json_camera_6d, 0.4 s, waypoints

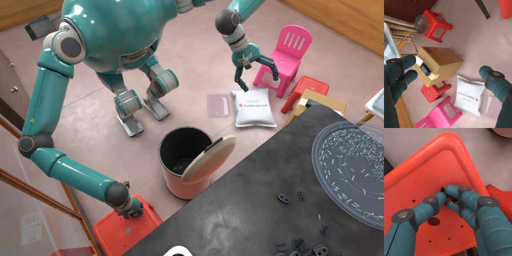R -226 328 901, 1 54 84, 98 -16 9, 0, tips 0 -10 147, 12 4 147, -12 5 148. L 234 -161 805, 56 64 53, -82 33 46, 88, tips 0 53 146, 12 -52 147, -12 -52 147. Camera 1242, 0 -54 -84
{"right": {"position": [-0.226, 0.328, 0.901], "rotation": [-0.182, -0.826, 0.534, 0.983, -0.159, 0.090], "gripper": 0.000, "thumb": [0.000, -0.010, 0.147], "index": [0.012, 0.004, 0.147], "middle": [-0.012, 0.005, 0.148]}, "left": {"position": [0.234, -0.161, 0.805], "rotation": [-0.118, 0.692, -0.713, -0.822, 0.335, 0.461], "gripper": 0.088, "thumb": [0.000, 0.053, 0.146], "index": [0.012, -0.052, 0.147], "middle": [-0.012, -0.052, 0.147]}}

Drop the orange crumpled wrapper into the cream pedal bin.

{"right": {"position": [-0.225, 0.324, 0.897], "rotation": [-0.182, -0.828, 0.531, 0.983, -0.160, 0.088], "gripper": 0.000, "thumb": [0.000, 0.004, 0.141], "index": [0.012, -0.005, 0.143], "middle": [-0.012, -0.007, 0.143]}, "left": {"position": [0.234, -0.161, 0.805], "rotation": [-0.117, 0.692, -0.712, -0.822, 0.335, 0.461], "gripper": 0.089, "thumb": [0.000, 0.053, 0.145], "index": [0.012, -0.052, 0.147], "middle": [-0.012, -0.052, 0.147]}}
